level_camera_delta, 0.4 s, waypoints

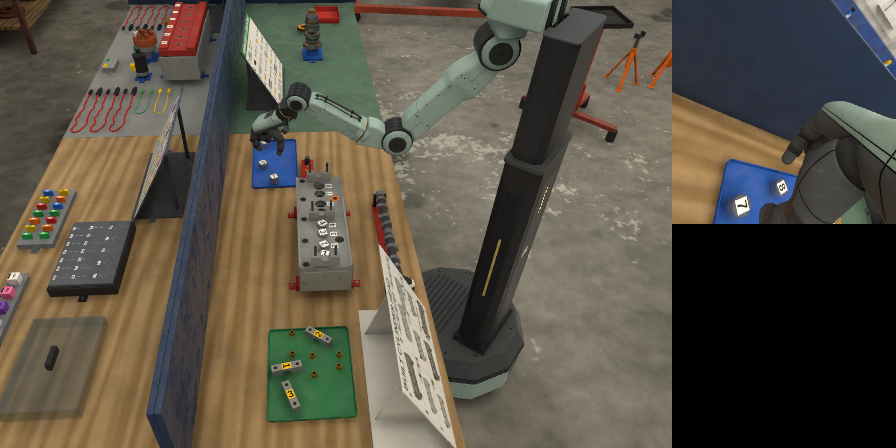R -210 1087 1576, 5 99 13, -95 1 32, 35, tips 20 19 149, 20 94 150, 8 52 89, -14 48 80. Base. Camera 1247, 1 67 74, 100 -2 0

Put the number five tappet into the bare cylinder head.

R470555654491518505501t500500500i500500500m500500499r500500500 B500500500
